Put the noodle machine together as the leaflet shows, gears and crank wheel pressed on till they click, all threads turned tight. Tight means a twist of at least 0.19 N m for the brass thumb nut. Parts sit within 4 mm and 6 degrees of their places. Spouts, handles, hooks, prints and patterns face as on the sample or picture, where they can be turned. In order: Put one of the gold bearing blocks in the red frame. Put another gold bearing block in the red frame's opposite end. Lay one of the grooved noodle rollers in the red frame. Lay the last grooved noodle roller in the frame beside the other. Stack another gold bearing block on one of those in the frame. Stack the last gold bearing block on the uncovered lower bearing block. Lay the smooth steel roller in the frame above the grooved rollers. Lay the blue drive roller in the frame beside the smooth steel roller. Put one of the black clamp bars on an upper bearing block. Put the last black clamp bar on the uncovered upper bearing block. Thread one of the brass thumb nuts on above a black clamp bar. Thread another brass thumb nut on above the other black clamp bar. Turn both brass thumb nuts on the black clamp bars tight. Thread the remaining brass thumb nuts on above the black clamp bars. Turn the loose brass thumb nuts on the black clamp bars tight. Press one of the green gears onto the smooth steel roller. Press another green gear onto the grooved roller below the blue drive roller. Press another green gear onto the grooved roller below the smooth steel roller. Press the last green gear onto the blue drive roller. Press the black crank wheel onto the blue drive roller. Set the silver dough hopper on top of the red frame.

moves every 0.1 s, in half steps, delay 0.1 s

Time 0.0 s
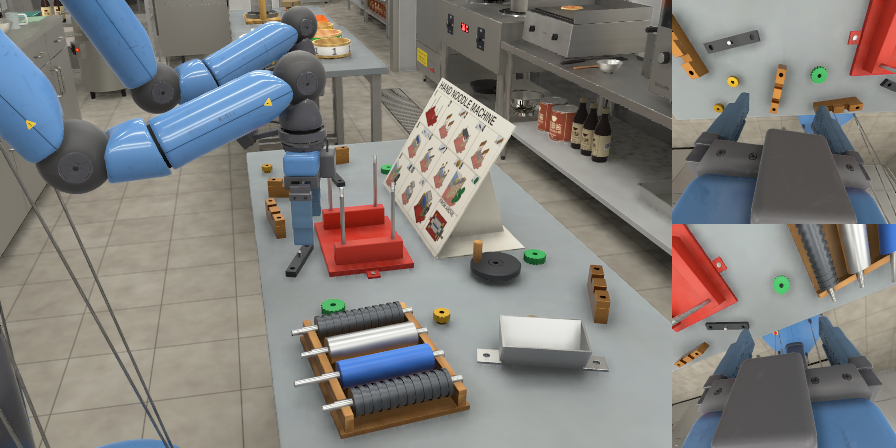C525 R486613486500600500492500400094e413572460 L480613607500600500492500400094e412576570

hold
R497500490
R495502473500498500500
R487504443500496500500
R478508410500494500500
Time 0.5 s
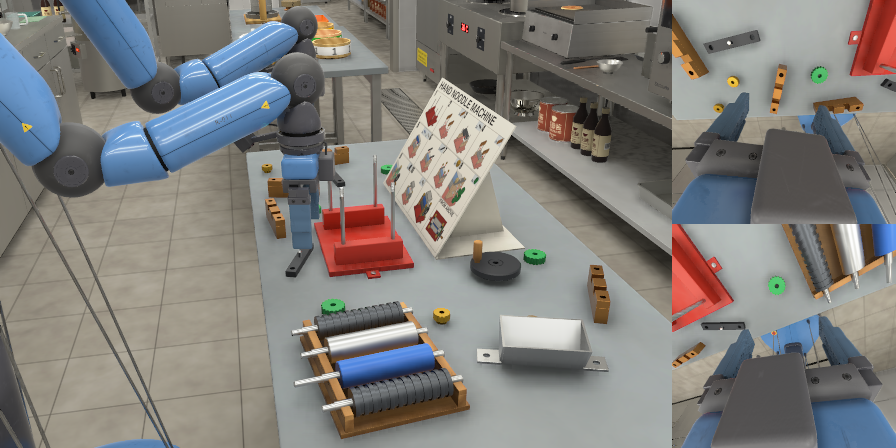C525 R486614482500600500493500400094e412573459 L480614607500600500492500400094e412576570

R472510387500492500500
R471510377500492500500
R471510372500492500500
R471510372498492501500
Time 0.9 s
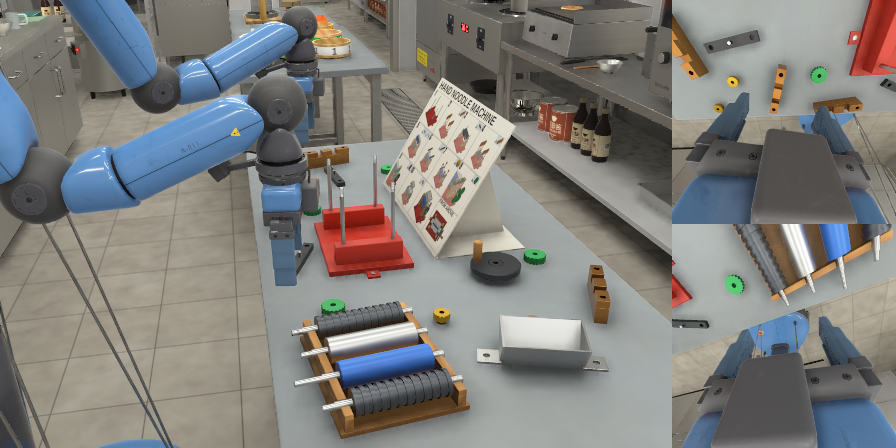C525 R480616457500600501499501400094e404577449 L480613607500600500492500400094e413576570

R472512374498492501500
R472512374498492501500
R471510372497492499500
R471510372497492499500
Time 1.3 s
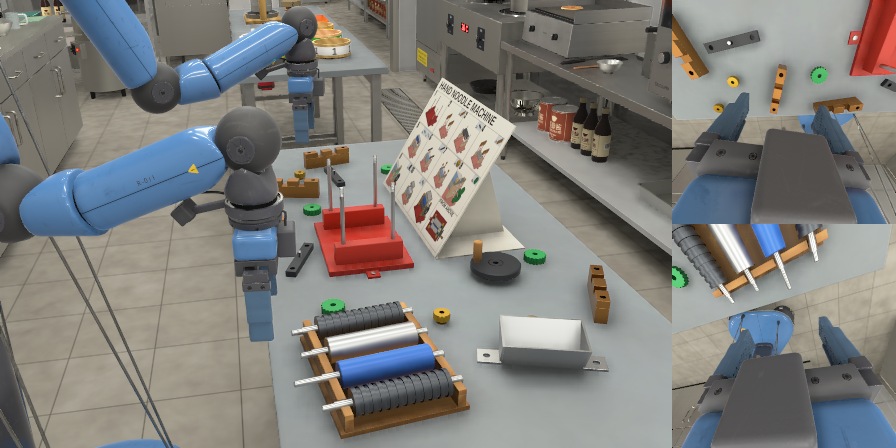C525 R473618430500600501505501400094e398580441 L480614607500600500492500400094e413576570

R471510372500492500500
R471512372500492500500
R473510371498492501500
R474510373498492501500
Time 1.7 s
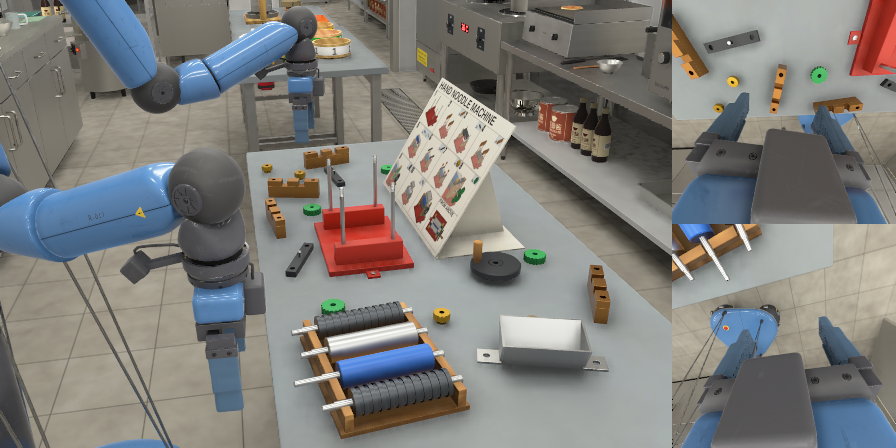C525 R467621402500600501511501401094e395580434 L480613607500600500492500400094e413576570

R471510372497492499500
R473510371497492499500
R473510371498492501500
R473510371498492501500
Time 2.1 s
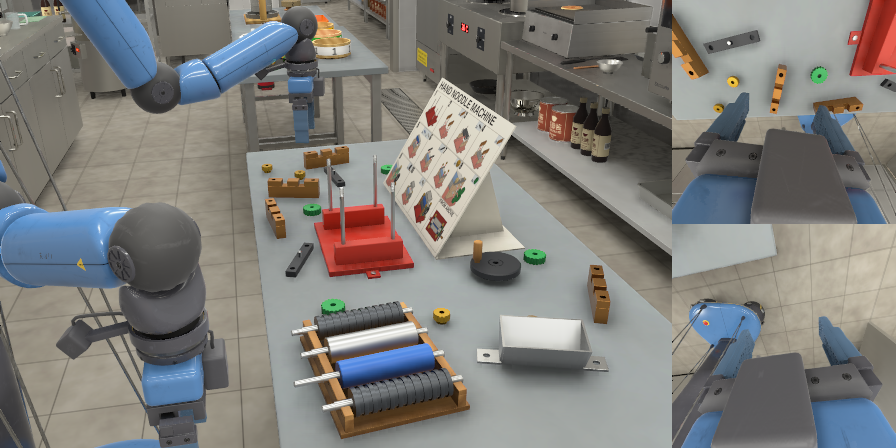C525 R460623374500600501517501402094e398577424 L480614607500600500492500400094e413576570

R473510376498492501500
R474508382497492499500
R479506404497494499500
R488504436498496501500
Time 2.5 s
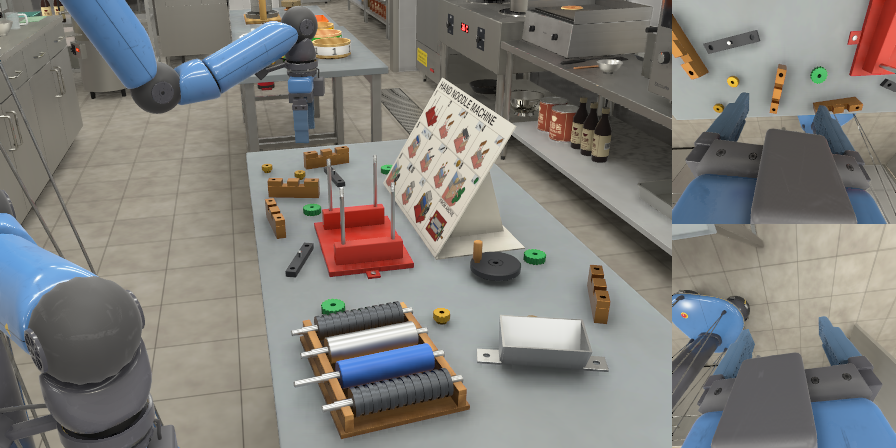C525 R454626347500600500523500403094e401571409 L480614607500600500492500400094e413576570

R495500466
R499498487
hold
hold
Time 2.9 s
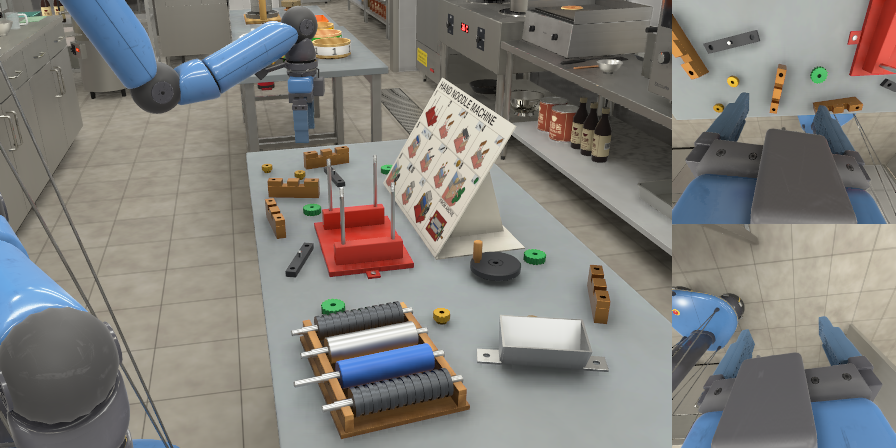C525 R453626341500600500524500403094e403567403 L480614607500600500492500400094e413576570

hold
B501500503
B504500509
B509499518
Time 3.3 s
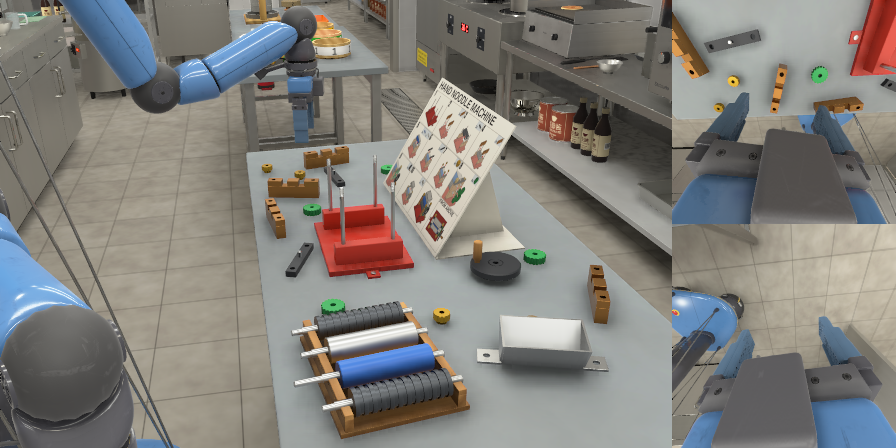C525 R454626342500600500525500403094e403567403 L480613607500600500492500400094e412576570

B514499528
B518499537
B522500545
B525500552
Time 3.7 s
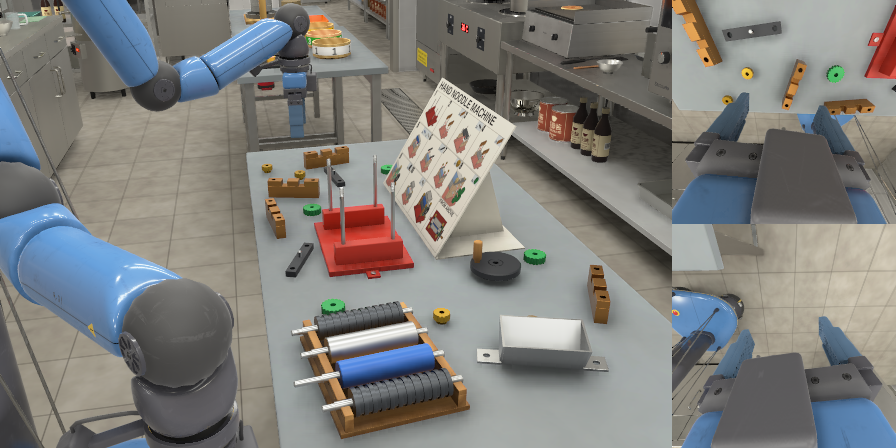C525 R475626351500600500534500406094e416567407 L476613618500600500502500400094e412576574

B528500559
B530499564
B532499568
B534500572
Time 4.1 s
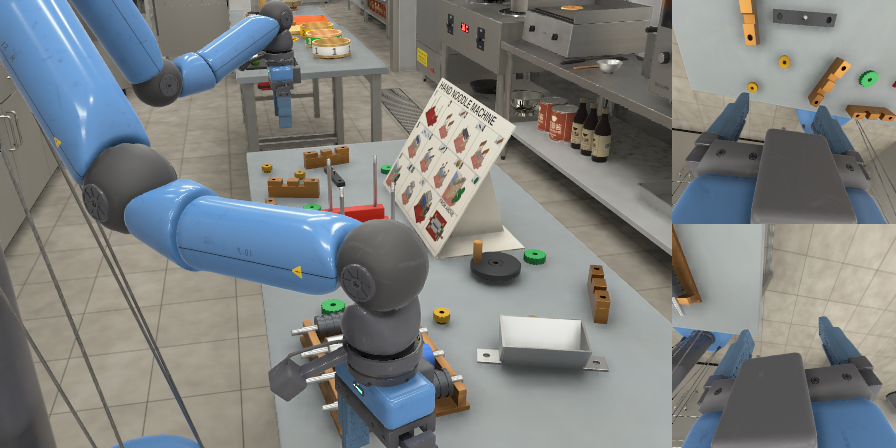C525 R513626375500600500551500414094e444567419 L464613638500600500520500402094e410576582

B536500575
B536500576
R499498503 B536500576
L498500501 B535500574
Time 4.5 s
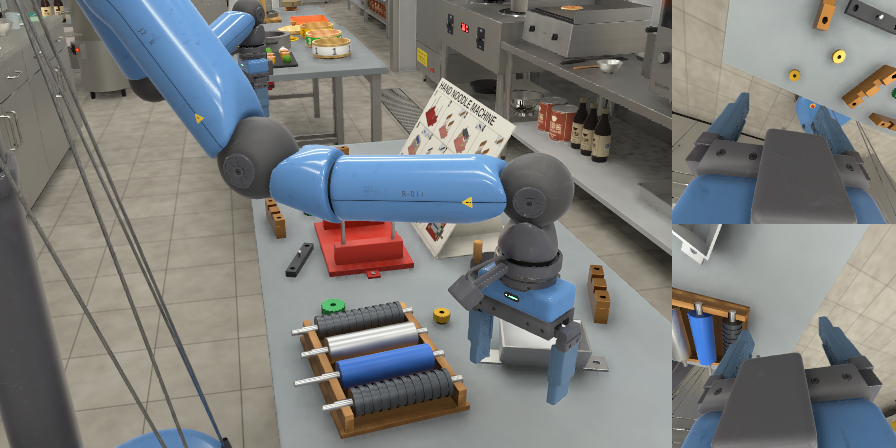C525 R554626414500600500569500428094e476567440 L446614658500600500542500409094e406576592

B534500572
B533500568
B530500563
B527500558
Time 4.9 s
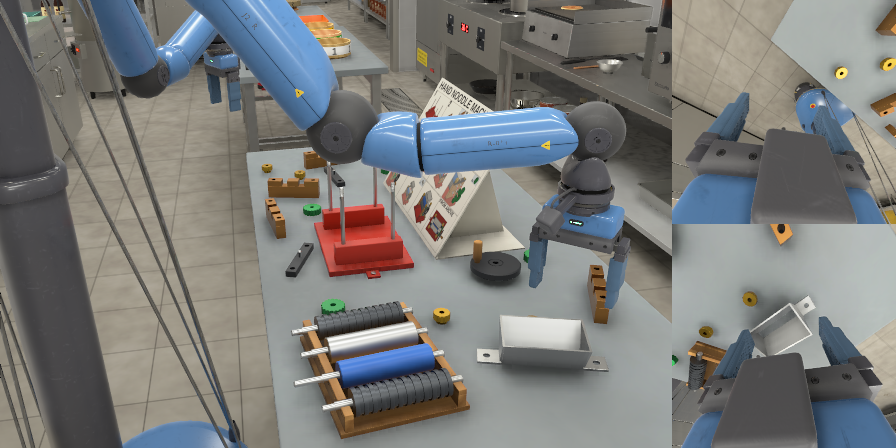C525 R582626459500600500583500444094e501567468 L424613674500600500561500421094e399576601

B524499552
B521499545
B517499536
B513500528
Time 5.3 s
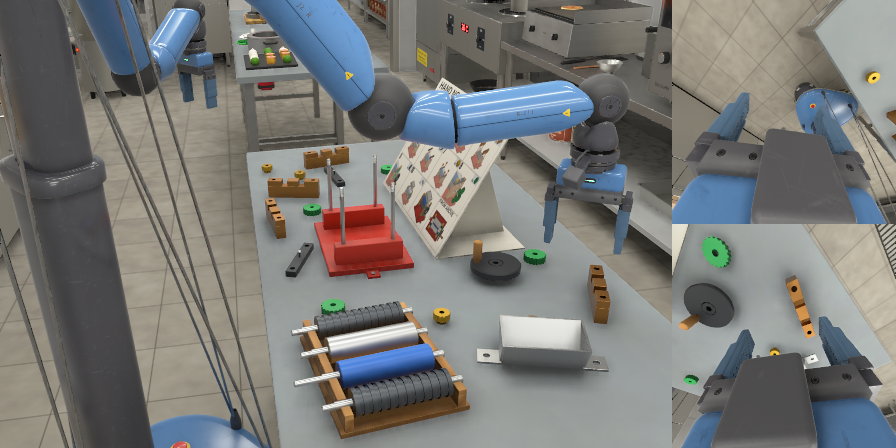C525 R596626493500600499591500458094e515567491 L407614682500600500572500431094e393576606

B509499519
B505499509
hold
hold
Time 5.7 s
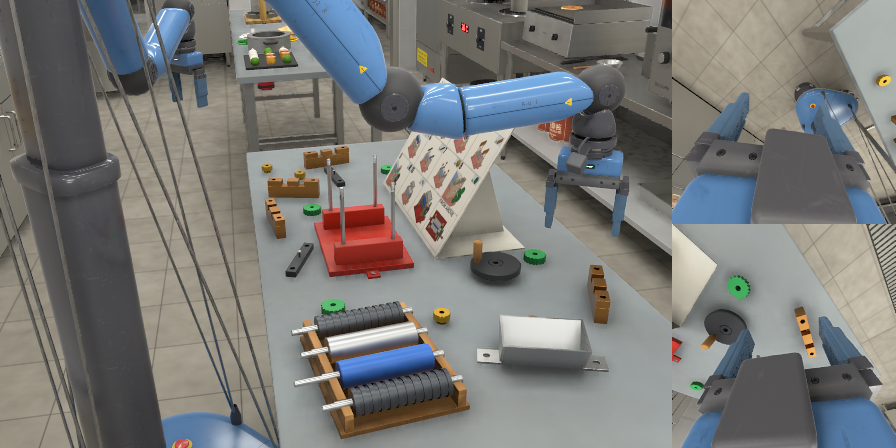C525 R599626505500600499593500462094e519567501 L402614684500600500575500434094e391576607

hold
hold
hold
hold
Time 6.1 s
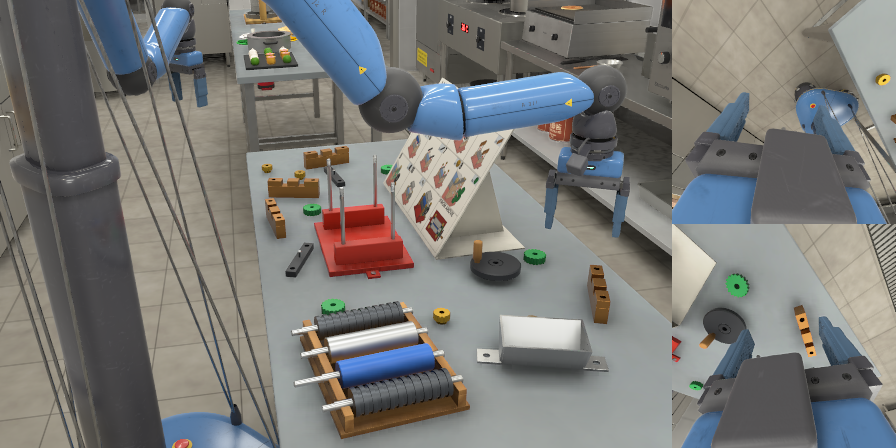C525 R599626504500600500592500462094e519567501 L402613683500600500575500434094e391576607

hold
hold
hold
R500500488500498500460 L513502495500502500460
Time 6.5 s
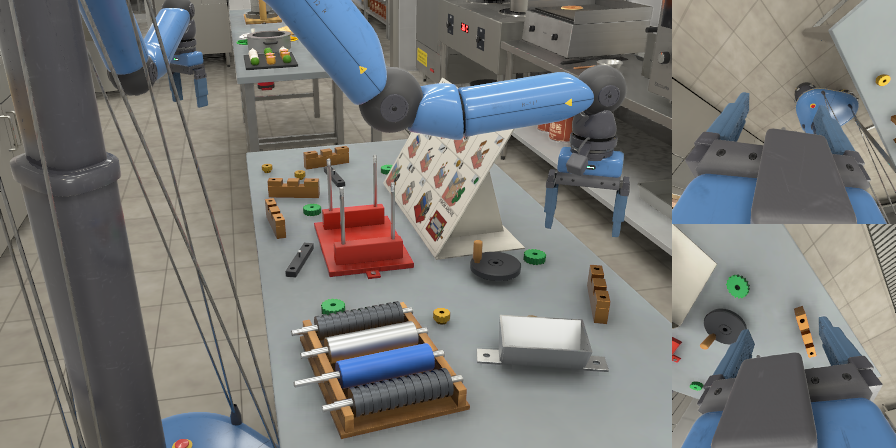C525 R599626504500600500592500462094e519567501 L402614684500600500575500434094e391576607

R504500475500494500460 L532504492500506500460
R509502454500490500460 L558508484500510500460
R511506437500486500460 L583512477500512500460
R509508433500486500500 L601516472500516500470
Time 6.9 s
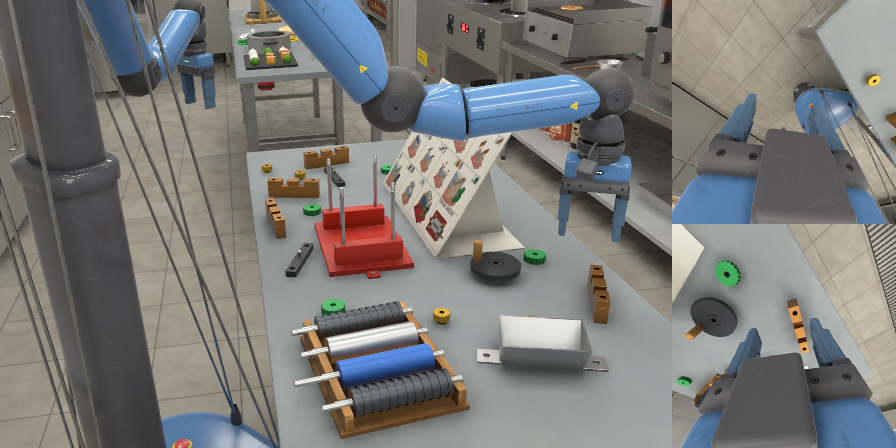C525 R600626497500600500594500467064e520567499 L411615681500600500572500430068e393576606

R508510441500486500500 L611518469500518500500
R506516458500490500500 L613518470500518500500
R503522476 L612518471499518498500
R501520490500498500500 L612518471499518498500
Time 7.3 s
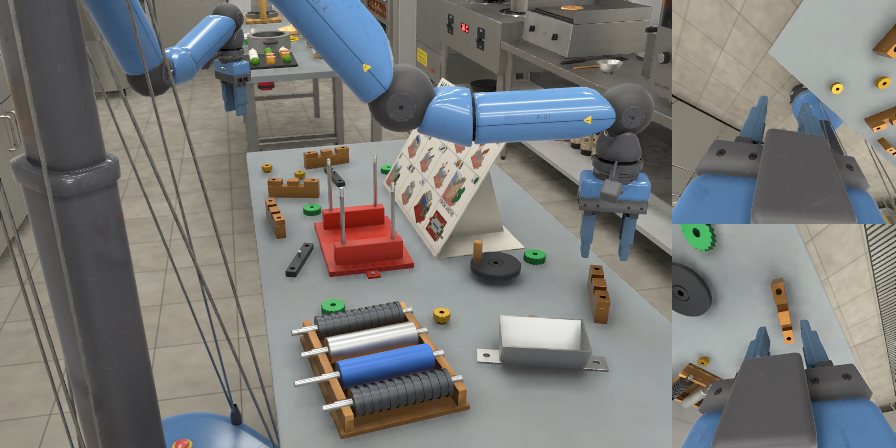C525 R602630485500600500597500476045e523565493 L436619674499600500562500421045e401576604

R501514497 L613518472501518497500
L612518471502518499500
L612516471500518500500
R500500500 L607516471499518498500
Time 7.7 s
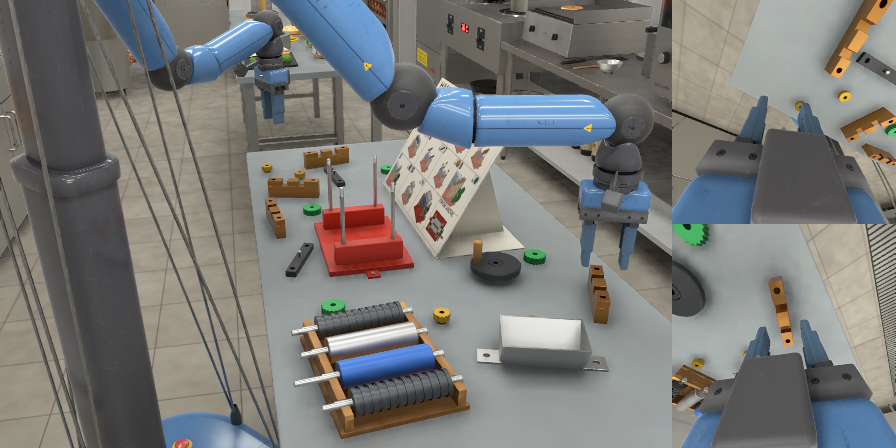C525 R602632485500600500597500476045e523564493 L460623668499600500550501414045e411573604

L599518473499516498500
L588520477499514498500
L573520483499512498500
L554522486502510499500
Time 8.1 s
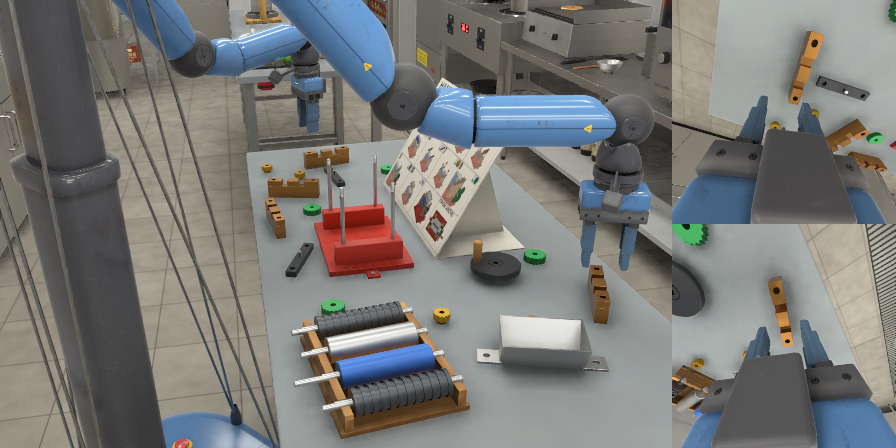C525 R602633485500600500597500476045e523564493 L481628662499600499540500408045e423567607

L537522489502508499500
L521518493
L510512497
L504508500
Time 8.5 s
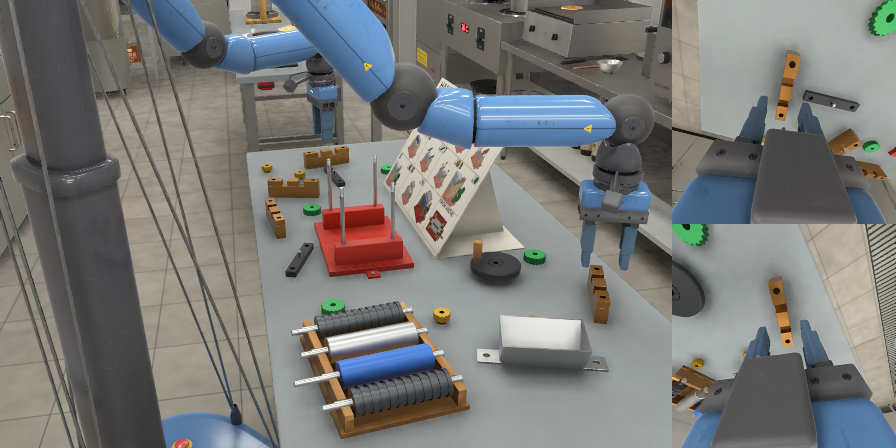C525 R602633485500600500597500476045e523564493 L489632660500600500535500406045e429563608

hold
hold
hold
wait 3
R498514496 L496514497
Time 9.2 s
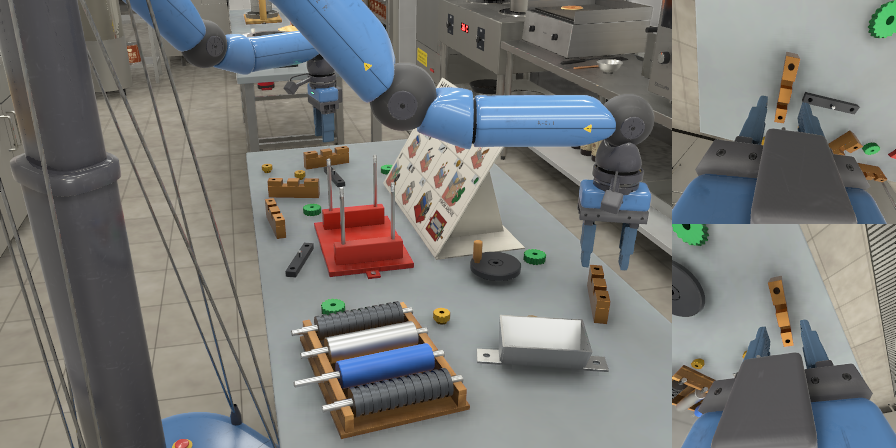C525 R602632485500600500597500476045e523564493 L489633660500600500535500407045e430563608

R495530496 L495528496
R496540497 L496538497
R499542498499498498500 L499540498500502500500
R499538498 L500538500
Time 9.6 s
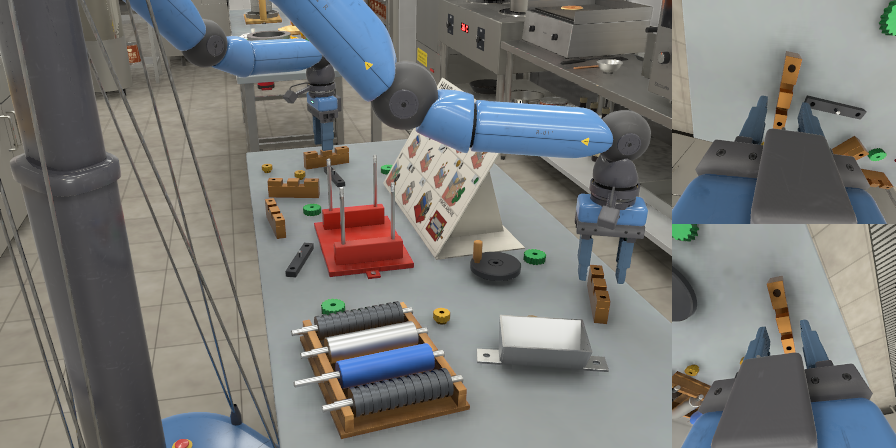C525 R602639484500600500597500476045e524564492 L489640660500600500535500406045e430562608

R499530498 L500528500
R500514500 L498516501
hold
L500498500
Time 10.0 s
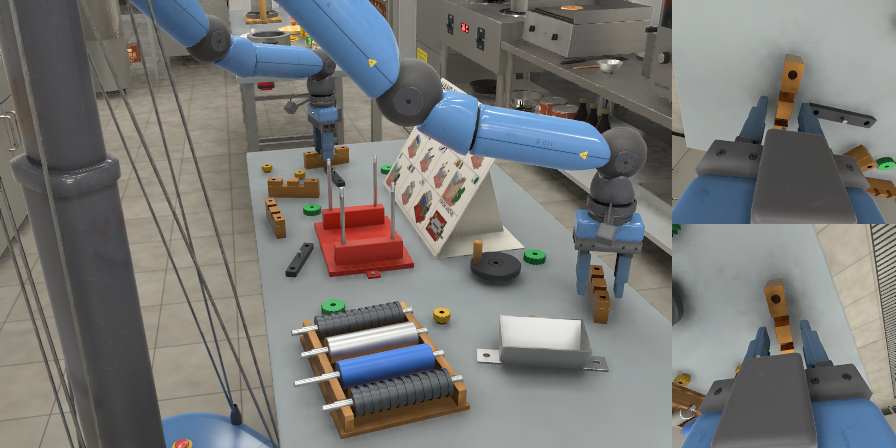C525 R602645484500600500597500477045e525563492 L489645660500600500535500406045e432560610

R499500498
hold
R500500500500500500460 L500500500500500500460
R500498500500500500460 L500500500500500500460
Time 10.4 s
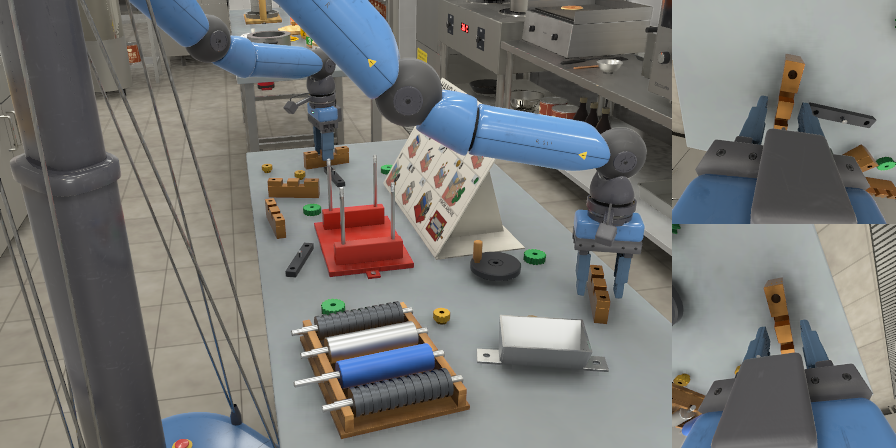C525 R602645484500600500597499477045e525563492 L489645660500600500535500406045e432560610

R500498500500500500460 L500498500500500500460
R500500500500500500460 L500498500500500500460
hold
hold
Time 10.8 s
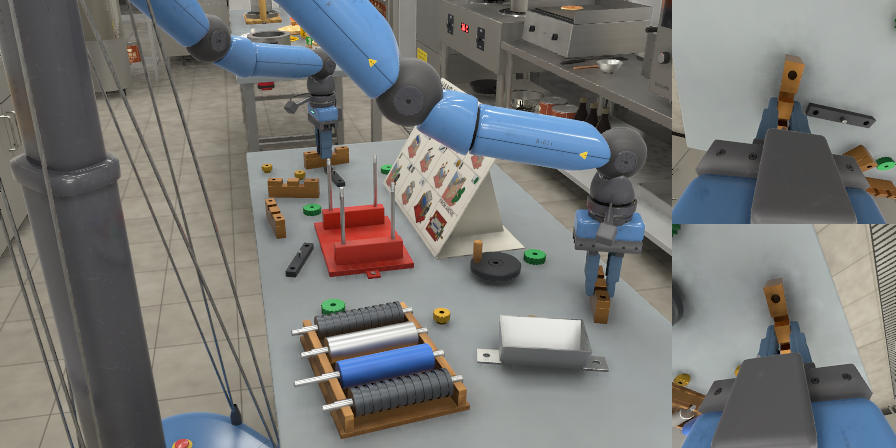C525 R602645484500600499597500477019e525563492 L489645660500600500535500406019e432560610

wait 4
R500486500 L500490500
R497472504500502500500 L500476500
R493452520500506500500 L500456500
R481438540500510500500 L497444499
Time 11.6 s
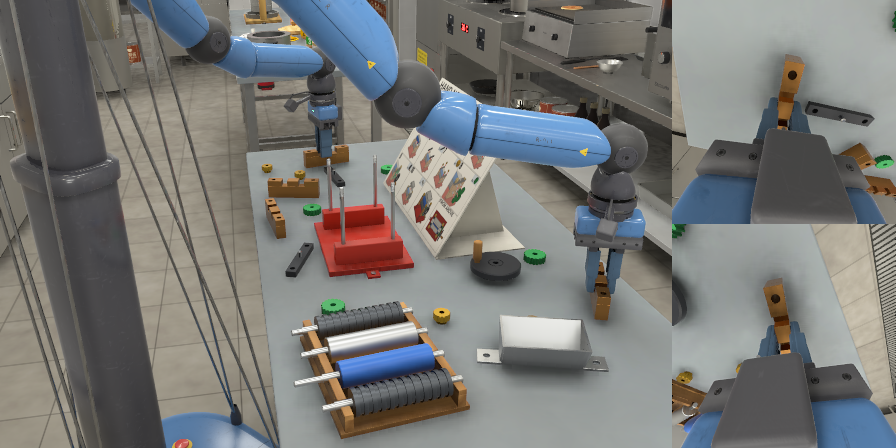C525 R602642484500600499597500476019e524564492 L489643660499600500535500406019e431561609

R470436566500516500500 L497448499
R464446584500522500500 L496464502
R467454585500522500500 L498482501
R471460575500518500500
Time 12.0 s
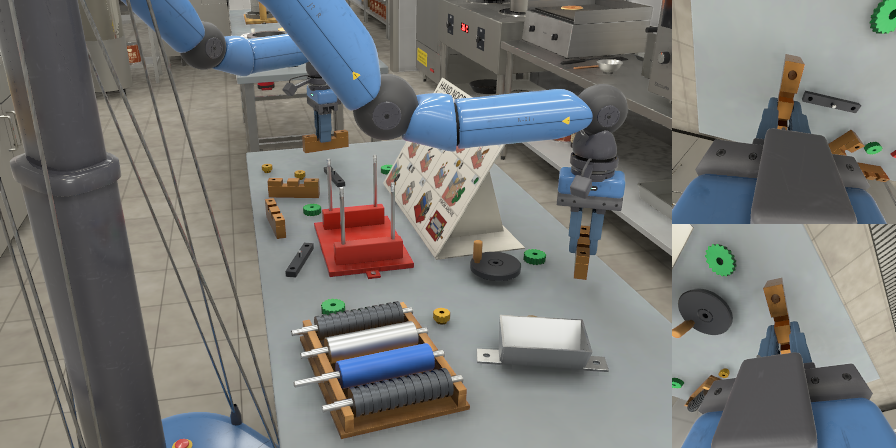C525 R596630498500600499594499465019e516570498 L488633660500600500535500406019e429563608

R480472554501514502500
R487482530501508502500
R495488512502504499500
hold
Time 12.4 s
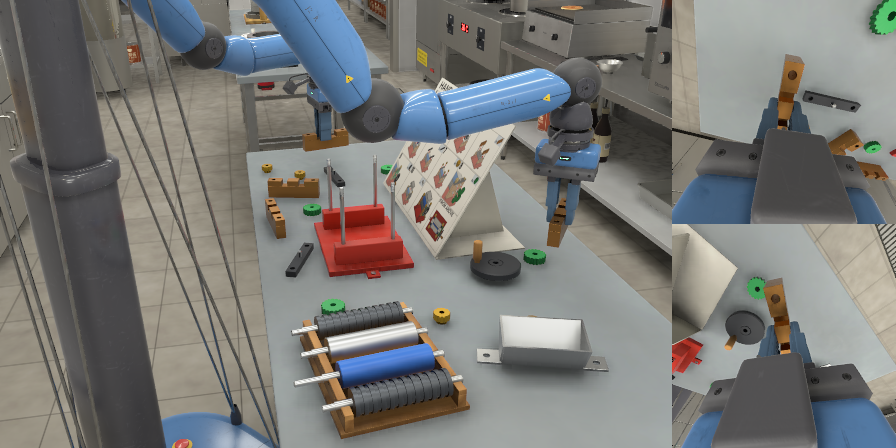C525 R592624510500600499590500455019e512572503 L489633660500600500535500406019e429563608

hold
hold
hold
hold
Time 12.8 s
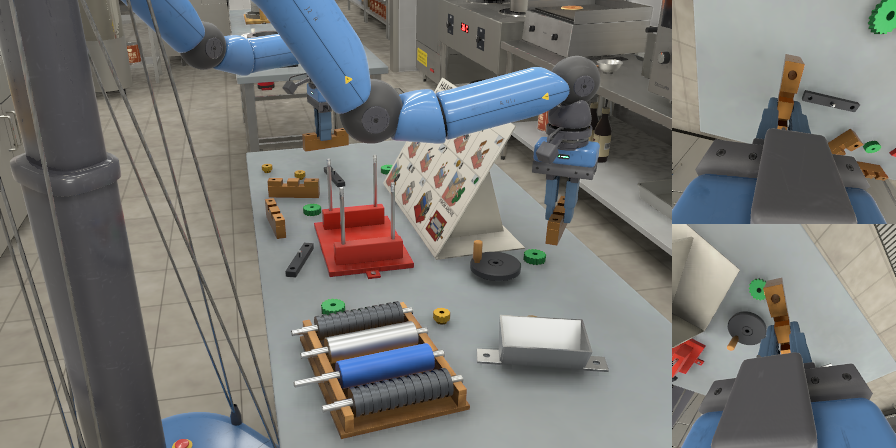C525 R591624510500600499589500455019e512572503 L489633660500600500535500406019e429563608

L497496499
hold
R497496499
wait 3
R499492498 L498490501
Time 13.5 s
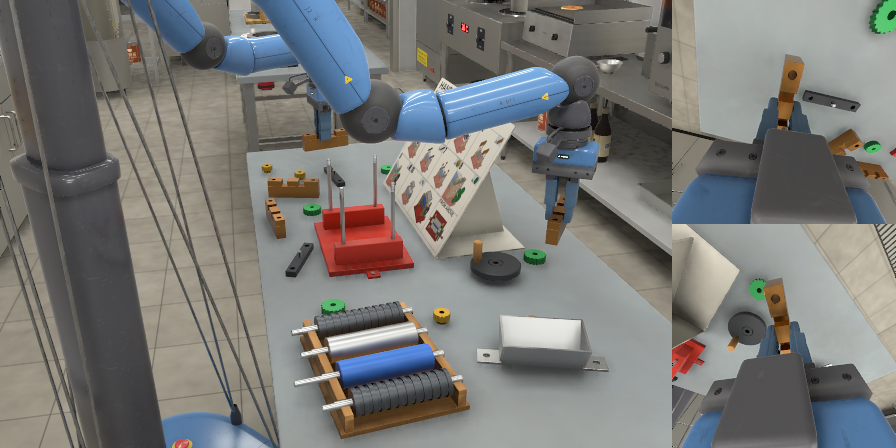C525 R591624511500600499589500455019e512572503 L489633660500600500535500406019e429563608

R499478498e502482499 L498478501e500482500
R499462498e502464499 L499462498e500464500
R499452498e500456500 L499452498e500456500
R497454499e500458500 L497454499e500458500
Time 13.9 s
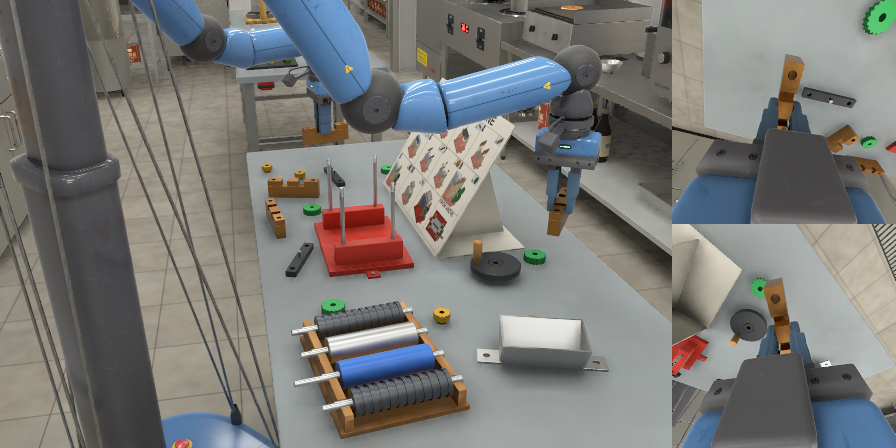C525 R592619510500600499589500455019e512568503 L489627660500600500535500406019e429560608

R497462499e500464500 L497464499e500464500
R497480499e500480500 L499480498e501478502
hold
L500496500
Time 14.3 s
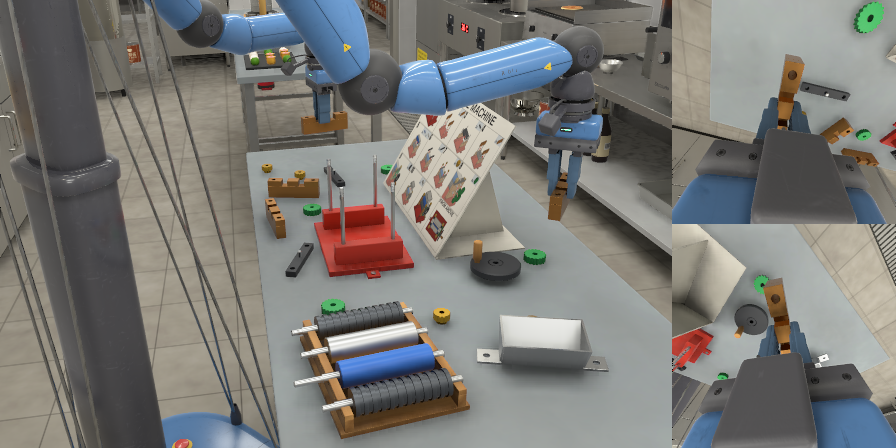C525 R591613510500600499589500455019e512561503 L488622660500600500535500406019e429552608

hold
hold
hold
B496500494
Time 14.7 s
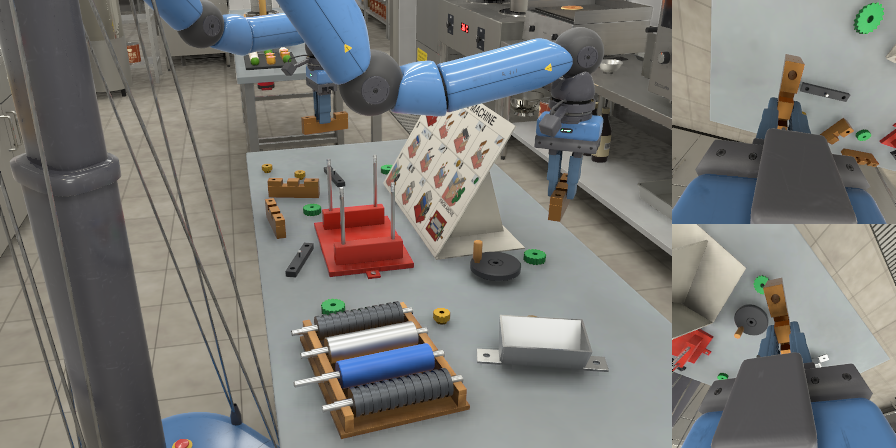C525 R591613510500600499589500455019e512561503 L489622660500600500535500406019e429552608

B486500481
B474501466
B464502452
B457503442
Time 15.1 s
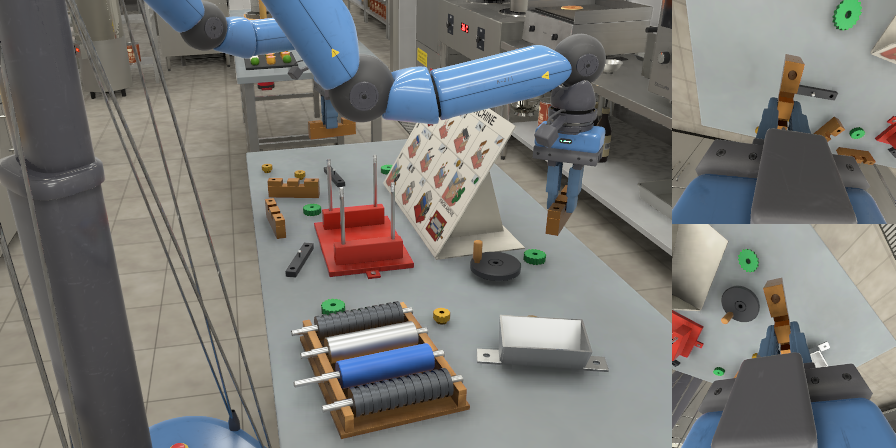C525 R586614493500600499586500449019e507561493 L494623650499600499528499404019e430552603

B451504434
B449504431
B450504431
B453504435
